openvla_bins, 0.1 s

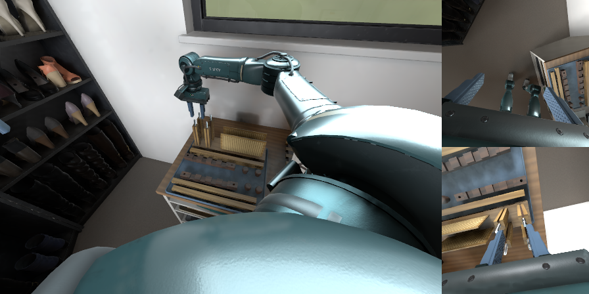R -104 -144 659, 0 68 73, -96 -20 19, 40. L -459 -10 248, 0 68 73, 74 -49 46, 110. Base. Head -42 47. Camera 610, 0 -68 -73

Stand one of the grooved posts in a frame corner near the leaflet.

128 128 128 128 128 128 93 128 128 128 128 128 128 255 133 131 129 128 128
